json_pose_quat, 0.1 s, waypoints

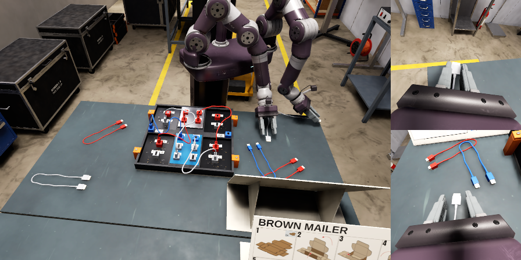R 397 22 38, 73 -26 -64, -34 -94 -1, 46. L 417 299 41, 65 50 -57, 65 -76 7, 23. Base. Camera 995 -643 837, -65 31 -69, 43 90 0
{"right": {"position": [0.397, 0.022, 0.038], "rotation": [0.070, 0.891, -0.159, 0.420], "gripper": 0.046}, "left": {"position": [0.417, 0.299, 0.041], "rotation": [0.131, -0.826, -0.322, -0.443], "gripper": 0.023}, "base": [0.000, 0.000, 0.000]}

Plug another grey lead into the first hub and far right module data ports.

{"right": {"position": [0.402, 0.021, 0.031], "rotation": [0.086, 0.885, -0.189, 0.417]}, "left": {"position": [0.417, 0.300, 0.041], "rotation": [0.131, -0.823, -0.327, -0.445], "gripper": 0.012}}
